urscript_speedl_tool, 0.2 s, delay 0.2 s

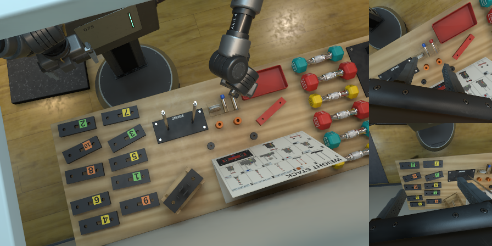R -309 819 315, 0 100 0, 91 0 42, 110. L 188 1025 321, 10 98 20, 90 0 -43, 54. Base. Camera 1311, 0 98 18, 100 0 0

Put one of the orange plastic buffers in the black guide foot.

speedl(in_tool([0.000, 0.000, 0.000, 0.00, 0.00, 0.00]), a=5) # right
rq_move(0) # right
speedl(in_tool([-0.009, -0.027, 0.132, -0.49, 0.35, 1.30]), a=5) # left
rq_move(130) # left
set_base([0.000, 0.000, 0.00])
